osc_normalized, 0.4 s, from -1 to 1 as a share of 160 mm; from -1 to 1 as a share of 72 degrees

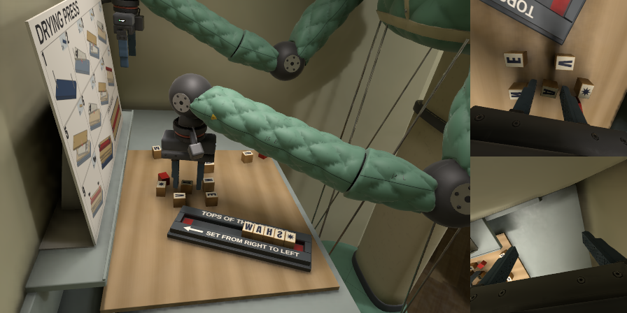R 852 -122 214, 0 0 -100, 0 -100 0, 110. L 667 237 39, 0 0 -100, 100 -7 0, 41. Camera 663 857 487, -13 -85 -51, -99 9 11

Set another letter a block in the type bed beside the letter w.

[0.000, 0.000, 0.000, 0.000, 0.000, 0.000, -1.00, 0.000, 0.000, 0.000, 0.000, 0.000, 0.000, 0.99]
